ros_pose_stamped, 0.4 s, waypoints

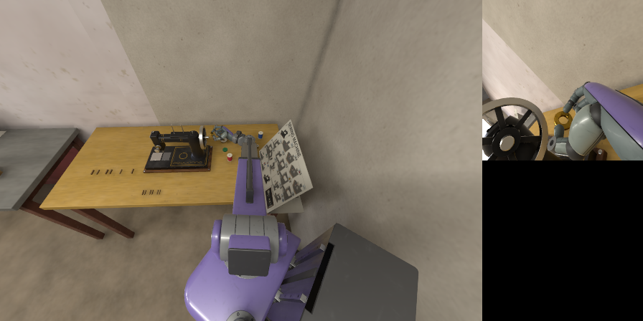R 581 -413 946, 63 77 -7, 78 -62 11, 8, tips 18 26 105, 18 67 105, 7 32 70, -8 29 64, -17 30 57. Base. Head -55 52. Camera -1 108 1670, 35 -50 -79, -82 -58 0
pose: {position: {x: 0.5812, y: -0.4135, z: 0.9459}, orientation: {x: -0.643, y: -0.350, z: -0.630, w: 0.258}}
gripper: {position: 0.0080}
thumb: {thumb_x: 0.0181, thumb_y: 0.0264, thumb_z: 0.1050}
index: {index_x: 0.0177, index_y: 0.0667, index_z: 0.1050}
middle: {middle_x: 0.0073, middle_y: 0.0321, middle_z: 0.0703}
ring: {ring_x: -0.0079, ring_y: 0.0287, ring_z: 0.0641}
little: {little_x: -0.0174, little_y: 0.0305, little_z: 0.0566}
base: {forward: 0.0000, left: 0.0000, turn_left: 0.000}
head: {pan: -0.958, tilt: 0.908}

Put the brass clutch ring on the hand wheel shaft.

pose: {position: {x: 0.5241, y: -0.3821, z: 0.9890}, orientation: {x: -0.477, y: -0.233, z: -0.816, w: 0.229}}
gripper: {position: 0.0000}
thumb: {thumb_x: 0.0184, thumb_y: 0.0375, thumb_z: 0.0999}
index: {index_x: 0.0201, index_y: 0.0538, index_z: 0.0981}
middle: {middle_x: 0.0073, middle_y: 0.0321, middle_z: 0.0702}
ring: {ring_x: -0.0086, ring_y: 0.0282, ring_z: 0.0631}
little: {little_x: -0.0167, little_y: 0.0305, little_z: 0.0570}
